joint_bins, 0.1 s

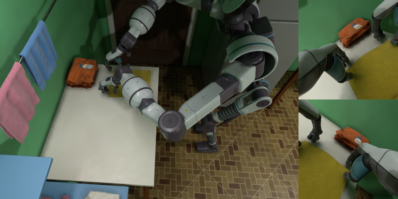R joints 117 38 -110 97 48 -49 74, 824 -91 817, 0 6 -100, 99 13 1, 31, tips 21 32 153, 30 84 155, 6 84 155. L joints 99 42 -85 98 45 -59 59, 816 110 816, -1 -5 -100, -99 14 0, 31, tips 21 -32 153, 30 -84 155, 6 -84 154. Torso joints 417. Base. Camera 523 997 1963, 2 -59 -81, -100 -6 1

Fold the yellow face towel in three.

128 128 128 128 127 128 128 67 128 128 128 128 128 128 128 128 128 127 127 128 127 128 129 128 67 128 128 128 128 128 128 128 128 128 128 128 128 128
